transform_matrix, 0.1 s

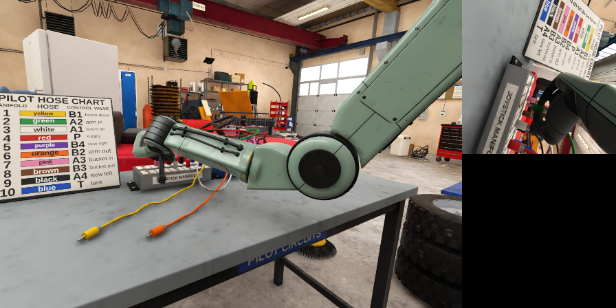R 834 77 947, 50 -78 -38, 85 52 6, 2, tips 24 40 128, 25 69 131, 8 55 75, -13 52 67. Camera 133 435 1100, 71 -68 -18, -69 -73 4
matrix: -0.150 0.854 0.499 0.834 0.350 0.518 -0.781 0.077 -0.925 0.057 -0.376 0.947; gripper: 0.002; thumb: 0.024 0.040 0.128; index: 0.025 0.069 0.131; middle: 0.008 0.055 0.075; ring: -0.013 0.052 0.067

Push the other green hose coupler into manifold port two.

matrix: -0.150 0.853 0.499 0.834 0.349 0.518 -0.781 0.075 -0.925 0.057 -0.376 0.943; gripper: 0.000; thumb: 0.025 0.049 0.125; index: 0.026 0.060 0.125
